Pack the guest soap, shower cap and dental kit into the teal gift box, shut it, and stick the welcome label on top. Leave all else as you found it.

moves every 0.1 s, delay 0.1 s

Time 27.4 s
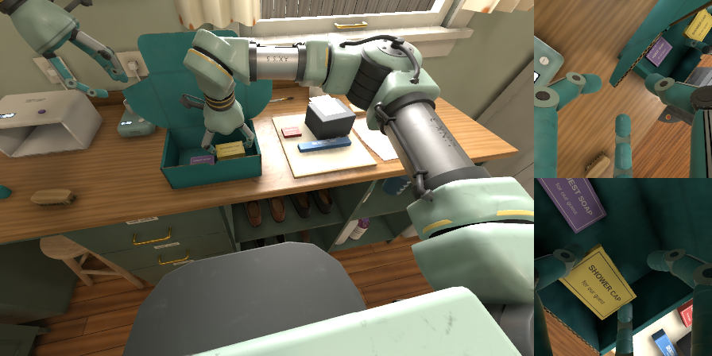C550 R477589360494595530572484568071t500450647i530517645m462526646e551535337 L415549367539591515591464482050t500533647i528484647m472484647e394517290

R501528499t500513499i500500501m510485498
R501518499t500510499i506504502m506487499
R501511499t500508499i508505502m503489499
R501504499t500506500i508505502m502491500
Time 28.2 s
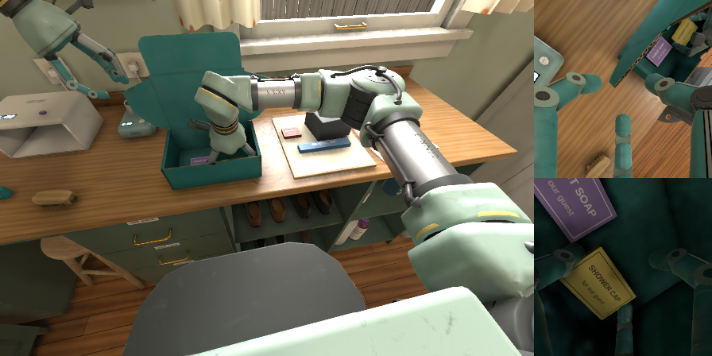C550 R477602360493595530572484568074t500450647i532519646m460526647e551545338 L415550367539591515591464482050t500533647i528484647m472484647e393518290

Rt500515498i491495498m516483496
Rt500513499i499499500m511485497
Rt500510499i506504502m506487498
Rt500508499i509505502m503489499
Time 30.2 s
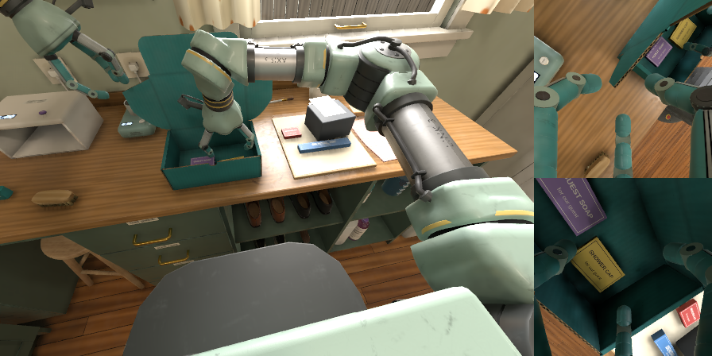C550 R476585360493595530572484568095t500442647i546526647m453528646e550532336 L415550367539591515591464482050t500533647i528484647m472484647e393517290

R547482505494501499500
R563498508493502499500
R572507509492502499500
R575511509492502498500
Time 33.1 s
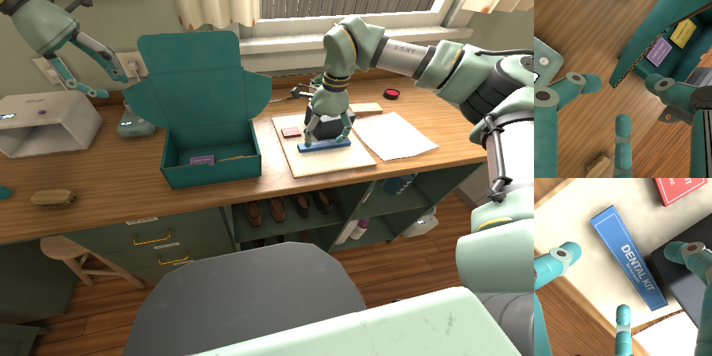C550 R543591372499600504575498566087t500449647i545525647m456526647e599536326 L415550367539591515591464482050t500533647i528484647m472484647e393517290

R501518498t500501500i498499500m502499500
R501520498t500507499i492496499m509495499
R501519499t500505500i496498500m504498500
R500515499t500506499i493496499m507496499
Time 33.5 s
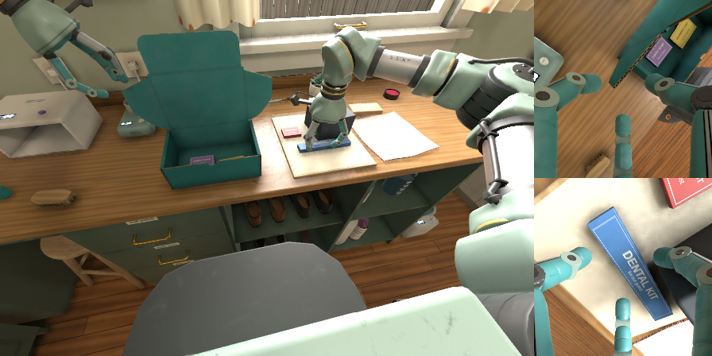C550 R543597371499600504575498566067t500458647i536520646m464520646e599540326 L415550367539591515591464482050t500533647i528484647m472484647e393517290

R500511499t500501500i500500501m500500501
R500506499i501500500
hold
hold
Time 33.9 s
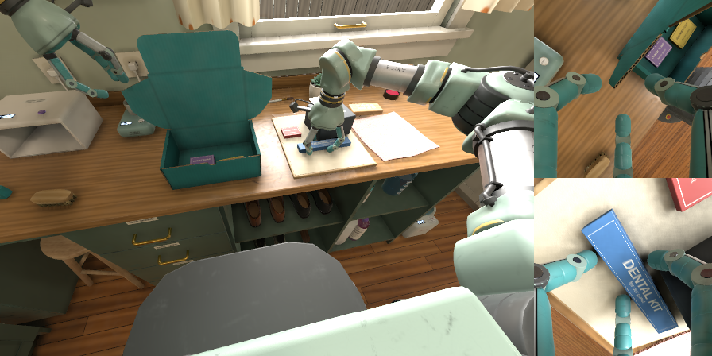C550 R543601371499600504575498566058t500462646i532518647m468518647e600542326 L415550367539591515591464482050t500533647i528484647m472484647e393517290

hold
Rm499500499
hold
R500500499
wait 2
Rt500507500i494497500m506497500
Rt500511500i490495500m510495500
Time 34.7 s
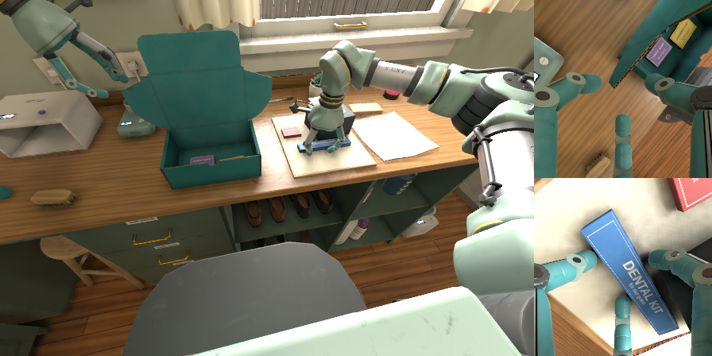C550 R543602371499600504575498566059t500462646i532518646m467518646e600542326 L415550367539591515591464482050t500533647i528484647m472484647e393517290

Rt500511500i490495500
Ri492495500m509495500
Rt500503499i495497498m504498499
Rt500508496i489493494m509495495
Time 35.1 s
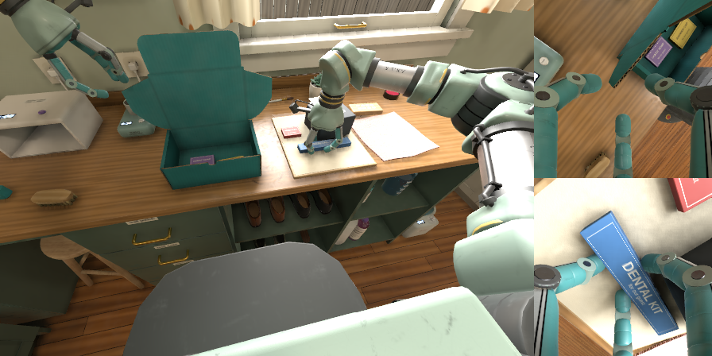C550 R543602371499600504575498566040t500472647i525515647m476513646e600542326 L415550367539591515591464482050t500533647i528484647m472484647e393517290

Rt500513494i483490491m514492492
Rm514494494
R500495499t500510497i481489492m513498496
R500489498t500507498i482487492m510503499
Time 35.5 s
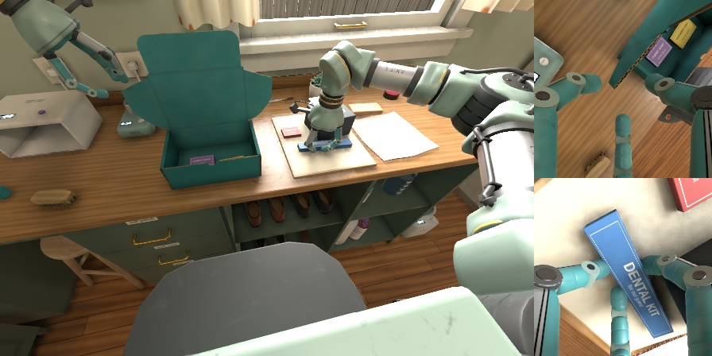C550 R543602371499600504575498566030t500479643i524515646m482505642e600542326 L415550367539591515591464482050t500533647i528484647m472484647e393517290

R496479497i483487492m509505498
R489468496m509505498
R477460493
R463457490i482487491m510506498
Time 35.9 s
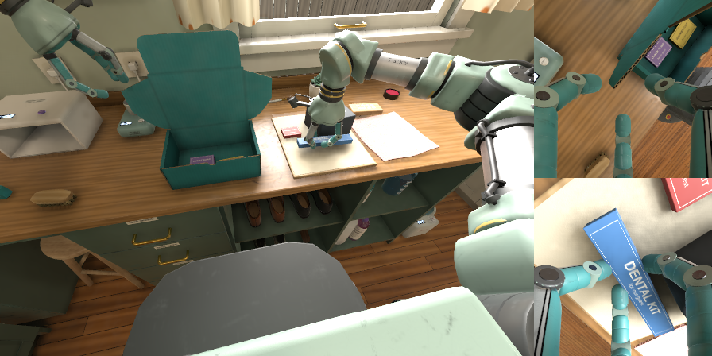C550 R541596371499600504575498566029t500480644i525515646m483506643e599540326 L415550367539591515591464482050t500533647i528484647m472484647e393517290

R451457487
R442460486
R438465485i481487491m510506497
R435474484
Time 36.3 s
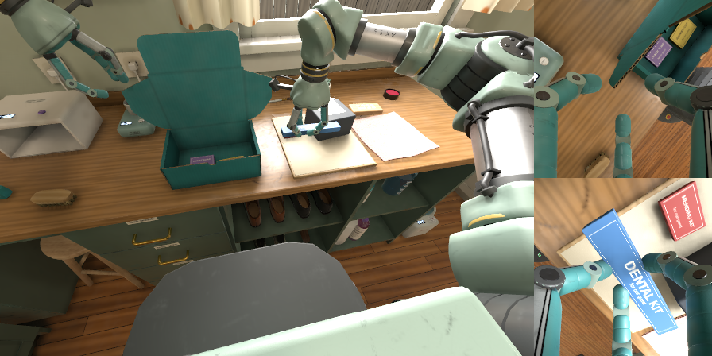C550 R526583368499600504575498566029t500480644i526515646m483507643e590532330 L415550367539591515591464482050t500533647i528484647m472484647e393517290

R432483483
R430493482t501504499m509506498e438499513
R429498482t500506498i480489491m508497496e436503511
R429501482e434505508
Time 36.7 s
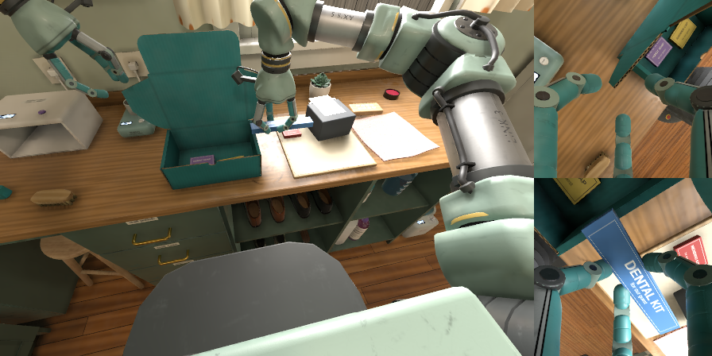C550 R505577363500600504575498566029t500480644i526515647m484508643e572527334 L415550367539591515591464482050t500533647i528484647m472484647e393517290

R429502482e432504504
R428502482
R429502482t500506497i482487492m509501497
R432502483
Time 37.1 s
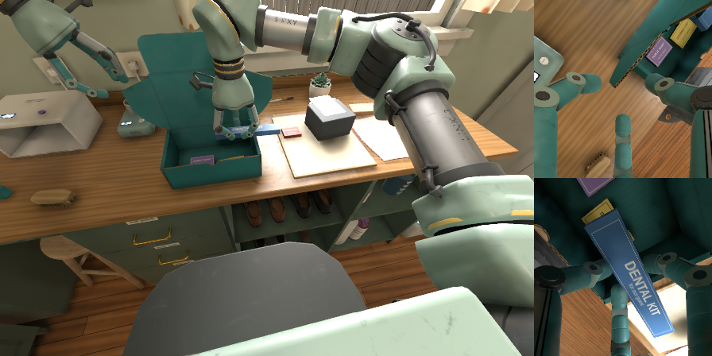C550 R482578357500600503575498566029t500480644i525516646m483505643e552528335 L415550367539591515591464482050t500533647i528484647m472484647e394517290

R440502485
R453501488
R469500491i482487492m510502497
hold
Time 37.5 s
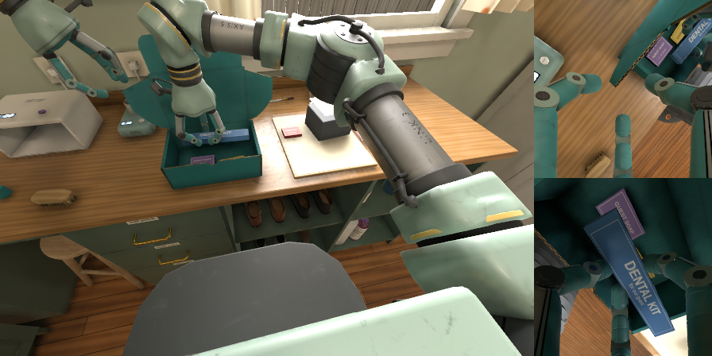C550 R463579353500600503575498566029t500480644i525515646m483505643e532528332 L415550367539591515591464482050t500533647i528484647m472484647e394517290

R495499497
hold
hold
Ri482486491m509503497
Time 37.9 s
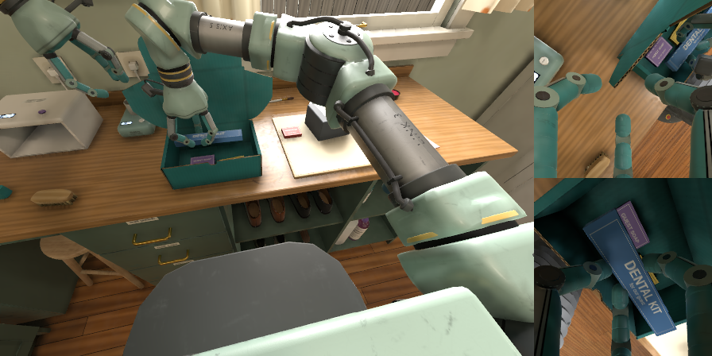C550 R460580352499600504575498566029t500480644i526515647m484506643e528528331 L415549367539591515591464482050t500533647i528484647m472484647e394517290

hold
hold
R502498499
hold
R503498499
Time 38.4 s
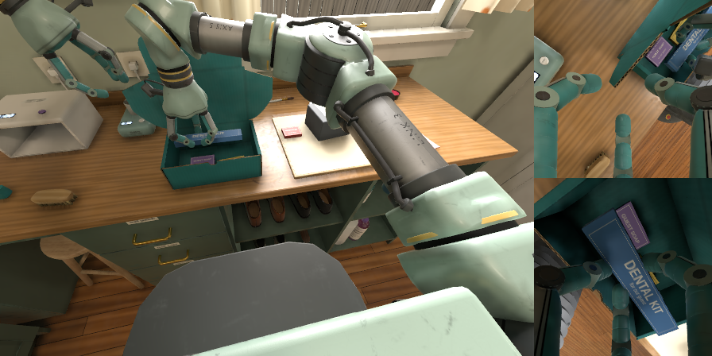C550 R460580352499600504575498566029t500480644i526514647m484506643e528528331 L415550367539591515591464482050t500533647i528484647m472484647e394517290

hold
hold
hold
R501507499
R501518499m509504497
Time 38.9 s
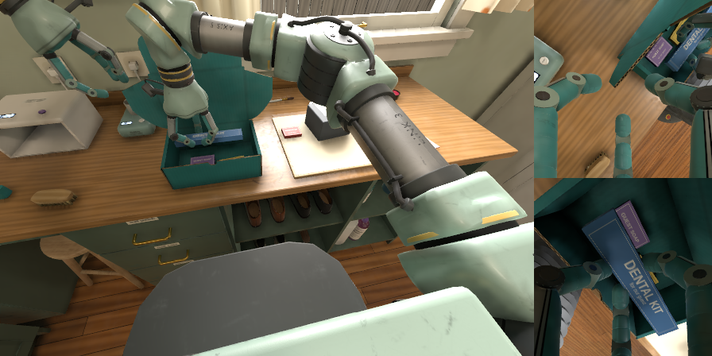C550 R460579352499600504575498566029t500480644i526514647m484506643e528528331 L415550367539591515591464482050t500533647i528484647m472484647e394517290

R501534499
R502544499e501534506
R502544499e499536506
R502538499
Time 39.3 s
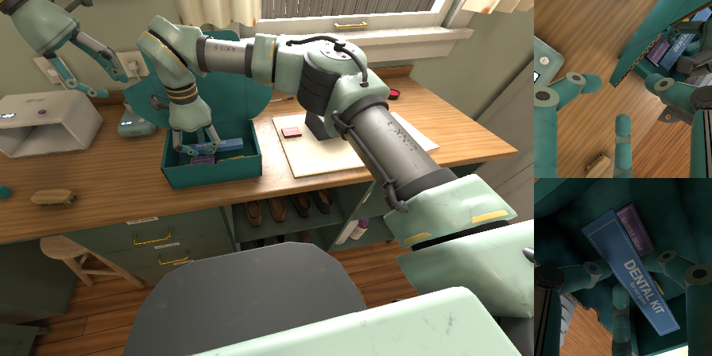C550 R460590352499600504575498566029t500480644i527514647m484507642e529533333 L415549367539591515591464482050t500533647i528484647m472484647e394517290

R501526499i479489492m507498497
R501517498
hold
Ri482488492m509501497
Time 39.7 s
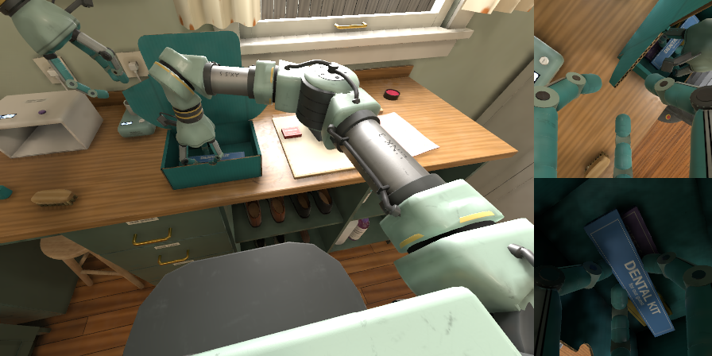C550 R460599352499600504575498566029t500480644i525515647m483505642e529542334 L415550367539591515591464482050t500533647i528484647m472484647e394517290

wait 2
Rt500505498i487490494m507500497
R501497499t500502499i495497498m503500499
R501492499t500499500i501500500m499500500
R502484499t500498500i501501500m498501500
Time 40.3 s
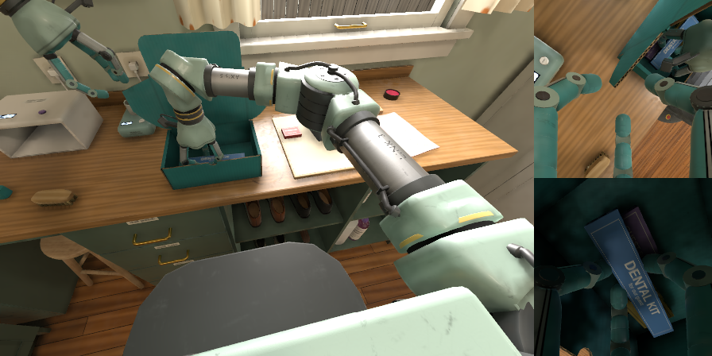C550 R460600352499600504575498566029t500480644i525515647m483505642e529542334 L415550367539591515591464482050t500533647i528484647m472484647e394517290

R503469499t500497500i502501500m497502500
R504454500t500496500i503502499m496503500
R508441500t500492501i504502499m492508502
R512436501499501501500t500492502i502500500m492508503
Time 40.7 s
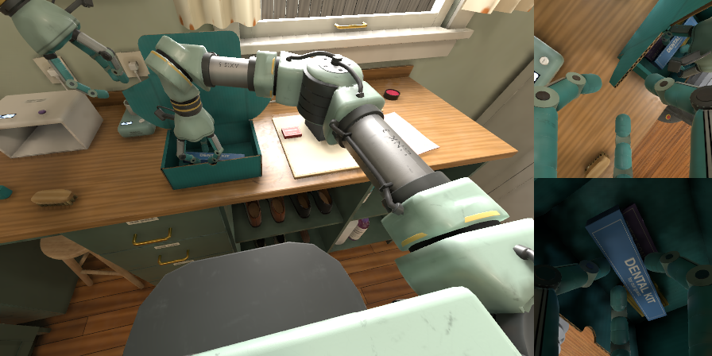C550 R460593352499600504575498566036t500476644i528517647m480506643e530537333 L415550367539591515591464482050t500533647i528484647m472484647e394517290

R523438502499502503500t500493502i500499500m494507503
R534444504498503506500m496505502
R547452508498504509500t500498501e552484506
R555458512498504511500e562493507
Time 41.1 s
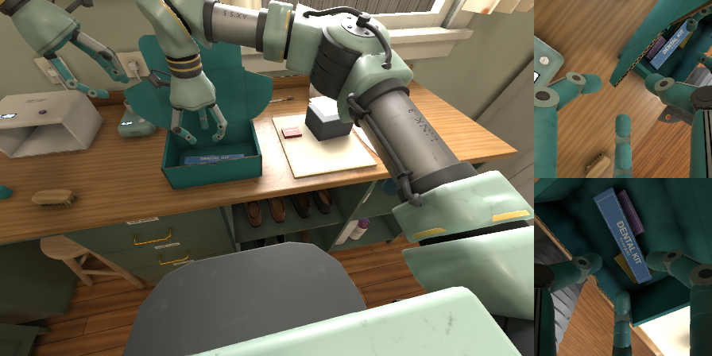C550 R466573353497600503576500565050t500468646i530517647m472515646e535524332 L415550367539591516591464482050t500533647i528484647m472484647e394517290

R559463518498504513500
R560466522497505513500
R560468526497505513500
R559469529497505513500
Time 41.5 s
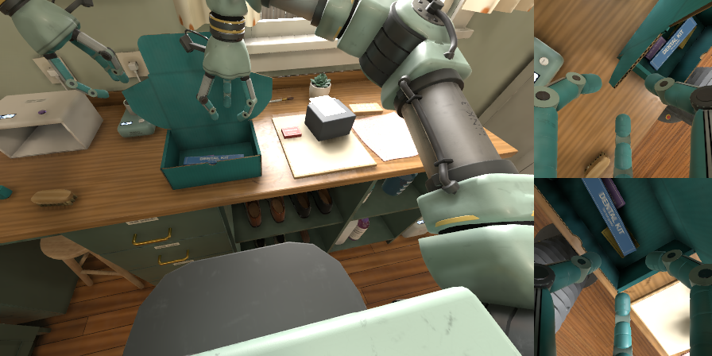C550 R482561358483599501578512562051t500467647i530517647m471516646e556522334 L415550367539591515591464482050t500533647i528484647m472484647e394517290

R555473534498505513500
R550477540498505513500
R542485546498505512500
R534491550498504511500
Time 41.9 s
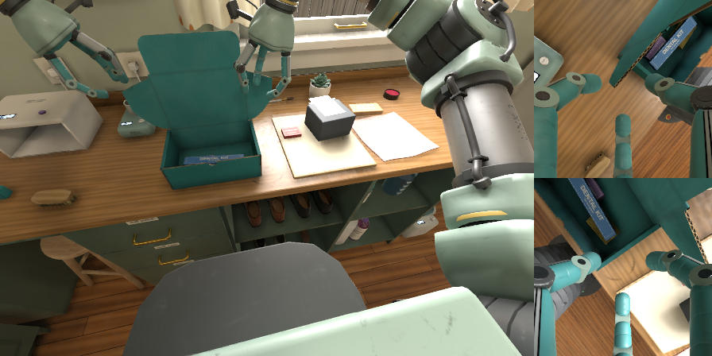C550 R500552369469595500579525556051t500467647i530517647m471516646e572522332 L415550367539591515591464482050t500533647i528484647m472484647e393517290

R524497544498503509500
R516499534499503507500
R509500519
R504499508
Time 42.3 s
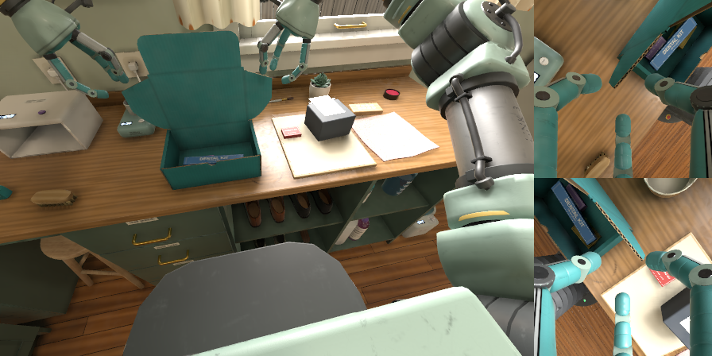C550 R508550383459591498577536553051t500467647i530517647m471516646e573523332 L415550367539591515591464482050t500533647i528484647m472484647e393517290

hold
hold
hold
hold
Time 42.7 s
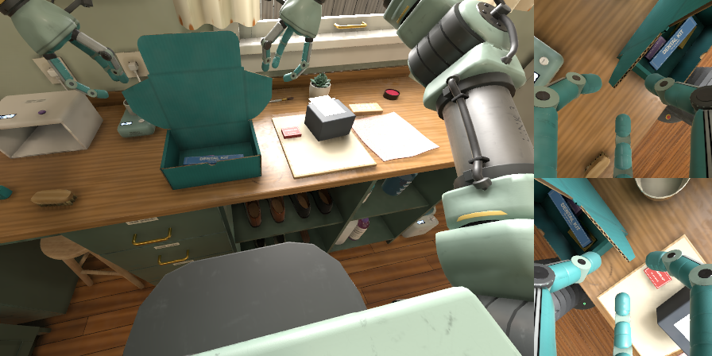C550 R509550386458591499577537552051t500467647i530517647m471516646e572523333 L415550367539591515591464482050t500533647i528484647m472484647e393517290

hold
hold
R500499497
hold
R500499498
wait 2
R500499498
hold
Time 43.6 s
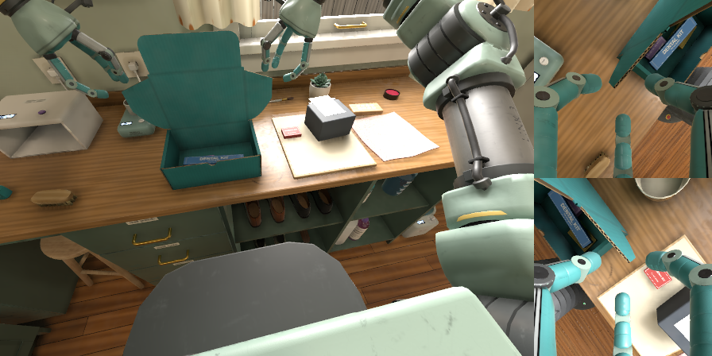C550 R509550386458591499577537552051t500467647i530517647m471516646e572523333 L415550367539591515591464482050t500533647i528484647m472484647e393517290

R499502498t500505500i496498500m504498500 L503502498t500494500i495503500m505503500
R496508498 L505509499
R492518498t500505500i496498500 L509518500t500494500i495503500m505503500
R488526498t500505500i496497500m504498500 L512526502t500494500i495503500m505503500
R487528499t500505500i496497500 L513528503t500494500i495503500m505503500
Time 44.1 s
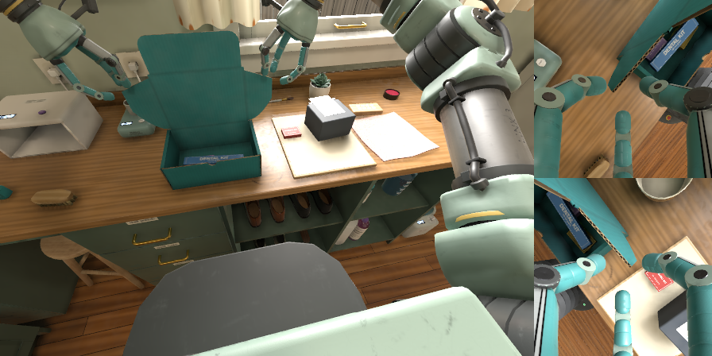C550 R507553386458591499577537552042t500472647i526515647m475514646e572524333 L416553367539591516592464482038t500527647i523487647m477487647e392519290

R488525499t500505500i496497500m504498500 L512525503t500494500i495503500m505503500
R491517499t500505500i496498500m504498500 L509517502t500494500i495503500m505503500
Rt500505500i496498500 Lt500494500i495503500m505503500
Rt500505500i496498500m504498500 Lt500494500i495503500m505503500
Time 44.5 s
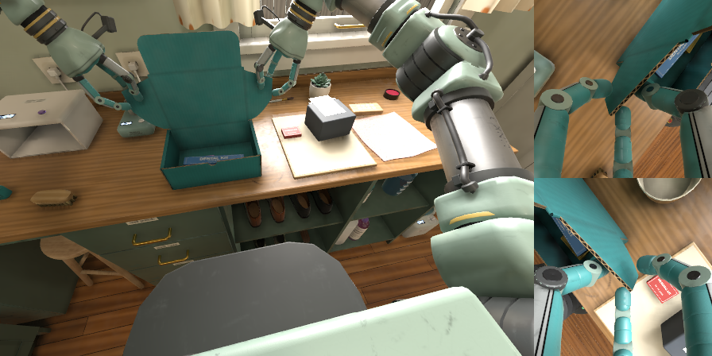C550 R504561386458591499577537552030t500479647i521512647m479512646e572530334 L420561368539591515591464482023t500519647i517490647m483490647e391524290

Rt500505500i496498500m504498500 Lt500494500i495503500m505503500
R501499498t500505500i496498500 L501499498t500494500i495503500m505503500
Rt500505500i496498500m504498500 Lt500494499i495503499m505503499
Rt500505500i496497500m504498500 Lt500494499i494503499m505503499
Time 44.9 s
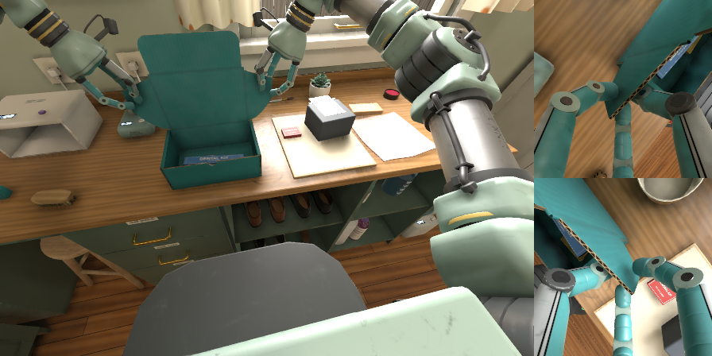C550 R503562386458591499577537552020t500485647i516509647m483510646e572531335 L420561369539591515591464482010t500511647i512493647m488493647e391524290

Rt500505500i496497500m504498500 Lt500494500i499500500m505503500
Rt500505500i495497500m504498500 Li500500499m504502500
Rt500505500i495498500m504498500 Lt500495499m504503500
Rt500505500i499500500m504498500 Lt500493496i490506495m507504496
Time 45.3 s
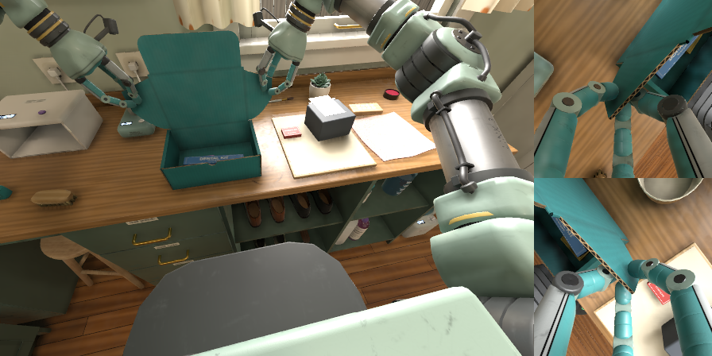C550 R503562386458591499577537552009t500491647i512507647m487508646e572531335 L420561369539591515591464482004t500507648i512493647m493496647e391524290

Rt500505499m504497500 Lt500484489i478513486m518511486
Rt500504499m504497500 Lt500476483i469518476m527517475
Rm504497500 Lm526516476
Rm505497500 L500498498t500482488i476514483m520512483
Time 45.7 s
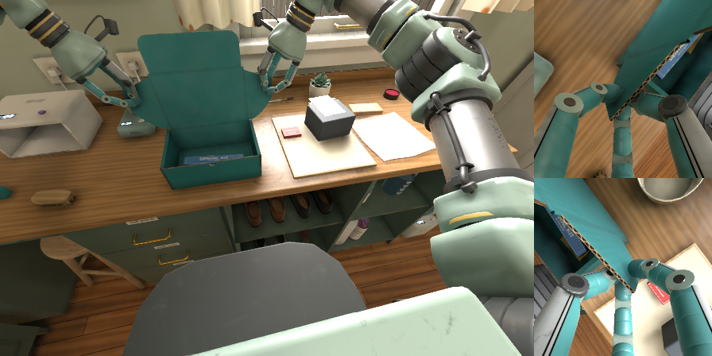C550 R503562386458591499577537552004t500494647i513507647m492505647e572531335 L420562369539591515591464482000t500506646i509495646m496497645e391524290

Rt500506497i493496496m506496496 Lm520512484
Rt500516491i480489488m517490487
Rt500520487i475486482m523487481
Rt500514492i483491490m514490490
Rt500516490i480489487m517488487 Lt500478485i472516478m524515479
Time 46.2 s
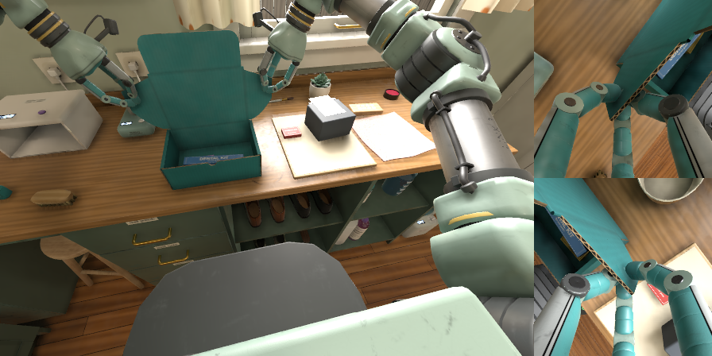C550 R503562386458591499577537552000t500495646i510506646m495505646e572531335 L420562369539591515591464482000t500506646i509495646m496497645e391524290

Rt500519488i477487484m520487484 Lt500476483i470517475m526516476
Rt500520487i476486482m521486482 L500498498500499500500t500475482i468518473m527517474
R501499497500502500500t500522485i473485479m524484479 L500499497500497500500
R501499495500506500500t500524483i471483476m526483476 L500499496500493499500
R501499490500512501500t500525482i470483475m527482475e509510501 L502499492500487499500i469517474
R500499485500518501500 L504499487500481499500
R500499481500522501500 L507498483500477500500
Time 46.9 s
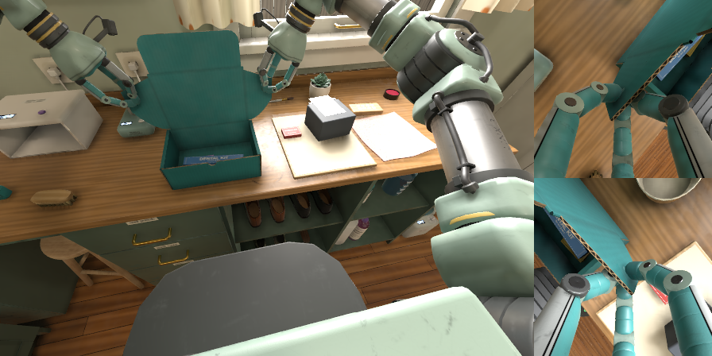C550 R503562385457590501580537548000t500496646i510505646m496505645e573531334 L420562368539591517592463487000t500506646i509495646m496497645e389525289

R499498480500525500500t500523484i472484478m525483478 L509498482500475500500
R496499479500525500500t500521486i475486481m522485481 L512498482501475500500
R493498480500526500500t500518488i477487484m519486484 L515498484501475499500
R491499480500525501500t500519488i476486483m520485483 L517498485501475499500
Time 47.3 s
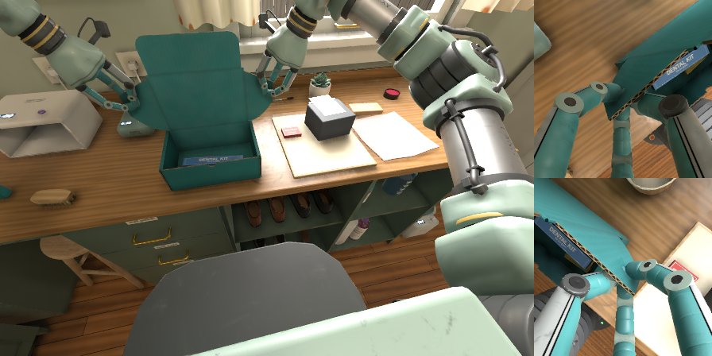C550 R503561380459590512589537526000t500496646i510506646m496505645e580534333 L422562364533591527592463511000t500505646i510495646m496496645e382526282

R489499480500525501500t500521485i473485479m523483479 L519498487500475499500
R487499481500525501500t500523483i471483476m526482476 L520498489500475499500t500476483
R486499483500525501500t500524482i470482474m527482474 L521499491500475499500
R484499485500525500500i470482475 L522499492500475499500
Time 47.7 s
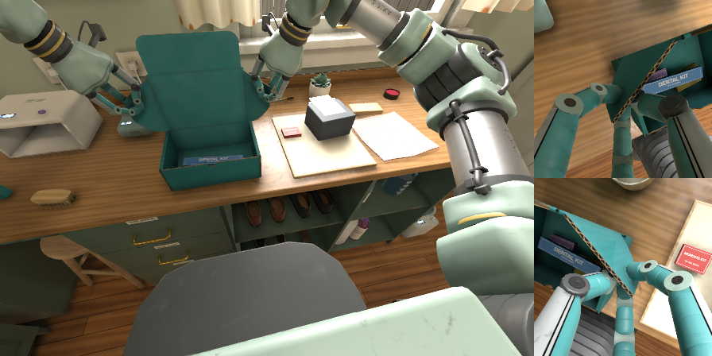C550 R501562375463590523593537501000t500496646i510507646m496505645e581535333 L426561360524590535585463536000t500505646i509494646m495497645e379526279

R483499486500525500500t500524483 L522499493500475500500
R481499488500525500500 L523499495500475500500i470519474
R481500489501525500500e471497506 L523499498500475500500
R481500491501525500500e471496505 L523499500501475500500
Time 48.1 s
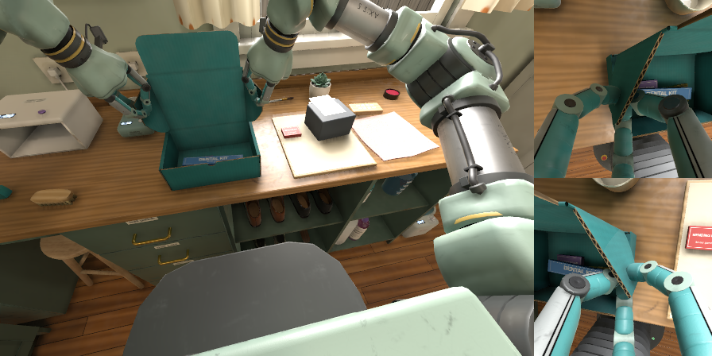C550 R496562371471590533589538475000t500497646i509507646m495505645e577533334 L432562358514590541572462559000t500505646i508494646m495497645e381524280

R481501491501524501500 L522500500501476500500m529516474
R485504489503523502500 L519504496504477500500
R490508484507522503500 L516508489507479500500e508496507
R498517478512519504500e497502501 L511517480512481501500
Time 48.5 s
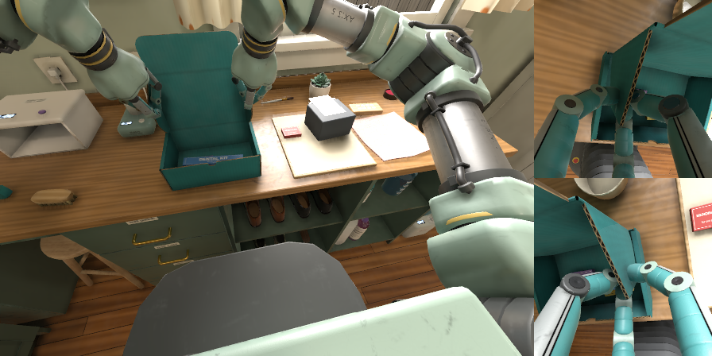C550 R491562369480589540579539452000t500496646i508507645m495504645e568531336 L438562358502590545553461575000t500505646i507493645m494498645e386521284

R505525472516516505500i472481476e505499499 L507526472516484502500
R509536470519512505500e507497498 L505536468520488503500
R510543471520509505500e504497499 L504543468520491503500i471519475
R508542476517505504500e500498500 L504543475518495502500
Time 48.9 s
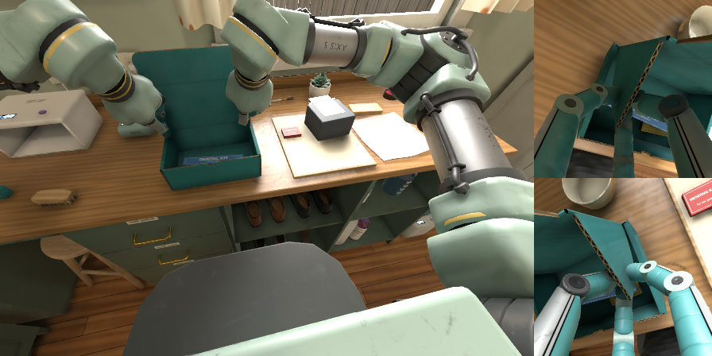C550 R491568362486581557566551445000t500496646i509506645m495504645e568531336 L440568352491581558539449577000t500505646i508494645m494498645e384523283

R506535483513503503500e495495500 L503537482513497502500
R503523490507501502500e493494499 L502525490507499501500
Rt500522485i473484479m525484478
Rt500523484i472484477m527483476 Li470517475
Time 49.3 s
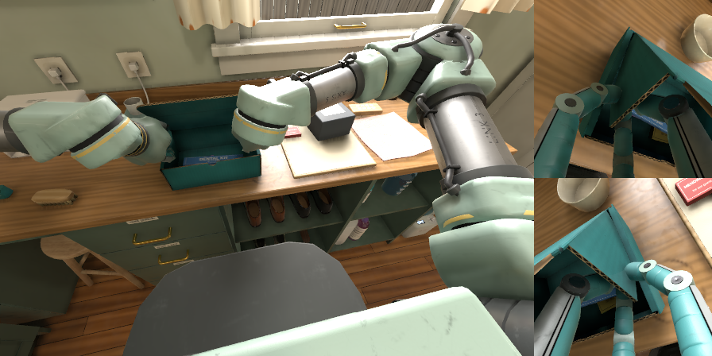C550 R493580356485569571561563452000t500496646i509505645m495505645e568529336 L440579345486569571536437568000t500505646i508495645m495497645e382529284

R502500498t500518488i477487484m521486483
Rt500519488i477487483
Rt500521486i474485480m524484479 L501502499
Rt500518488i477487483m521486482
Rt500505495i488493492m509493492
Rt500490499i502502499m494502499
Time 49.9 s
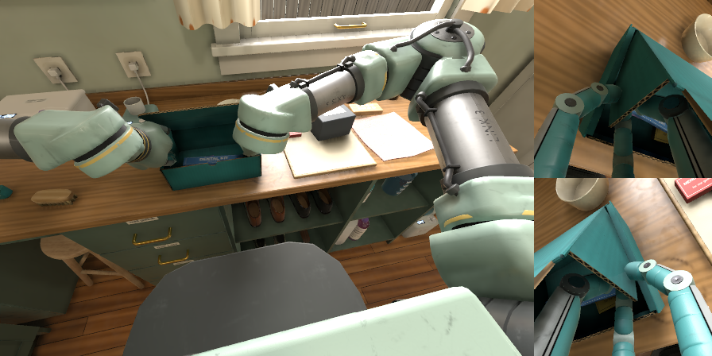C550 R493581356485568571561563452000t500495646i510505646m495504645e567528335 L441580345486568572536436568000t500505646i508495646m495497645e382529284

Rt500485501i507505501m488506502
Ri508506501m489507502
Rt500492501m492505502
Rt500498500i503502500
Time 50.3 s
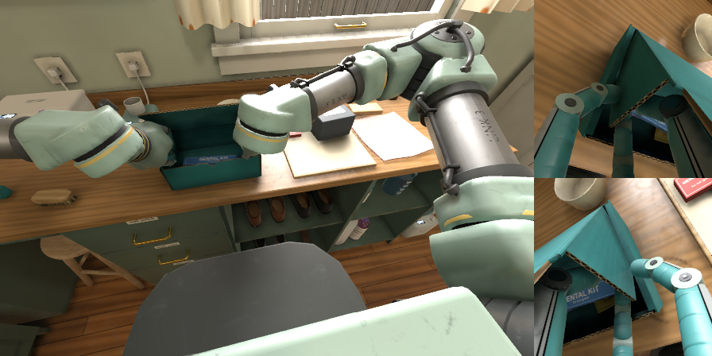C550 R493581355485569571561563452021t500481647i516509646m485509646e567528335 L441580345486568572536436568000t500505646i508495646m495497645e382529284

hold
R501498496499500500500i499500500
R503496489497500499500e500490498
R505492477494500499500e498477494
R507486464489501498500e497467491
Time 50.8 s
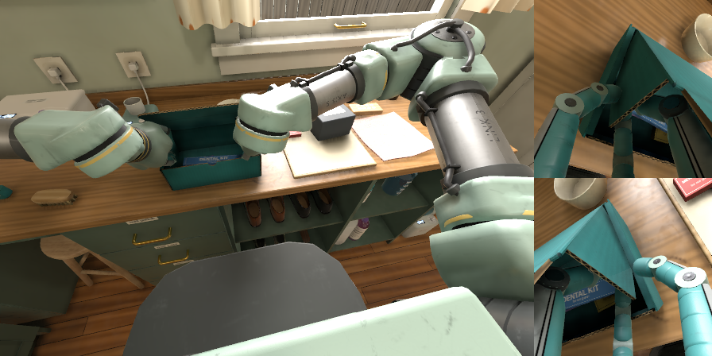C550 R494581355486570570561562451025t500480647i517510646m482510647e567527335 L441580345486568572536436568000t500505646i508495646m495497645e382529284

R506482456485503498500e496469491
R503479454482506499500
R498477457480509500500
R494476463478512502500
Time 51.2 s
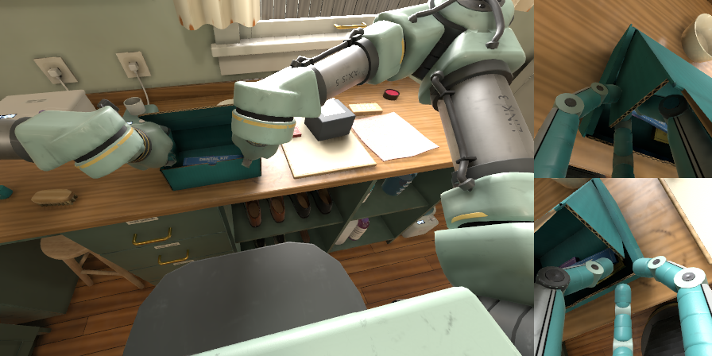C550 R495577342488579561561554442024t500480647i517510646m482510647e566518332 L441580345486568572536436568000t500505646i508495646m495497645e382530284

R491475467478513502500
R489475469478514503500
R488475471478514503500
R485475474478515503500
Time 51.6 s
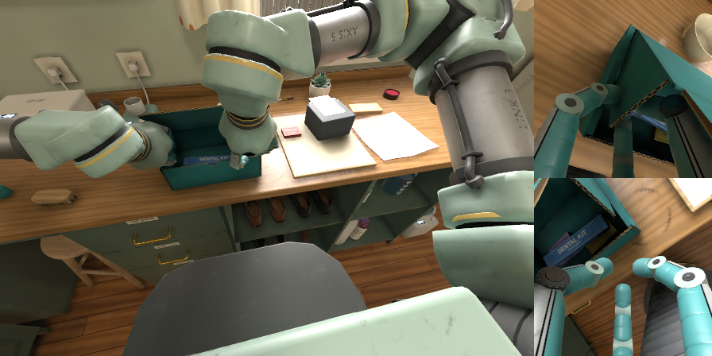C550 R493569331494591542551539423024t500480647i517510646m482510647e562514332 L441580345486568572536436568000t500505646i508495646m495497645e382530284

R482474479478515503500
R479472484478515502500
R477471487478515503500
R475470490478515503500
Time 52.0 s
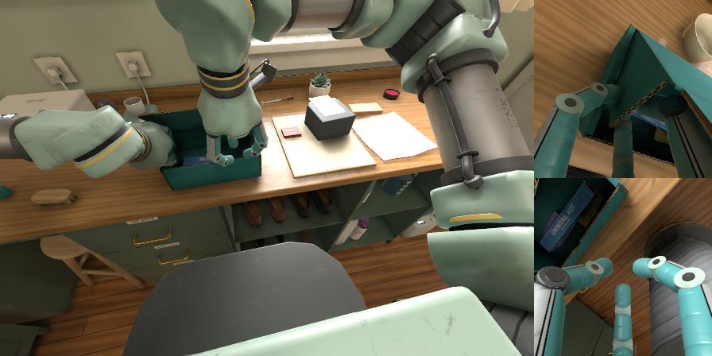C550 R488562323496598520536520409024t500480647i517510646m482510647e556514332 L441580345486568572536436568000t500505646i508495646m495497645e382529284

R475471492478515503500
R474472496478514503500
R474475501479514503500
R474478507480514503500
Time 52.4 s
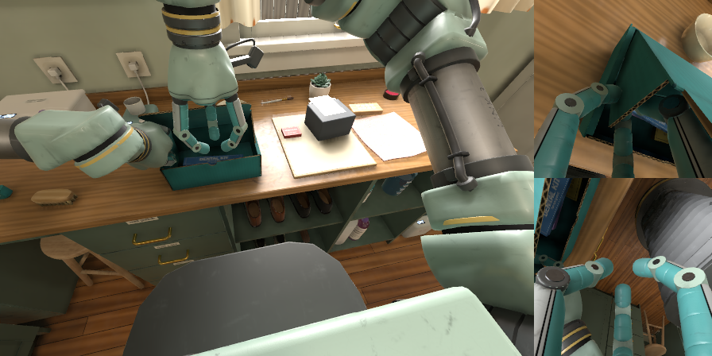C550 R479553320494600496520497402024t500480647i517510646m482510647e549513331 L441580345486568572536436568000t500505646i508495646m495497645e382529284

R477482510482512502500
R482487510486510502500
R489492507491506502500
R495495504496504501500
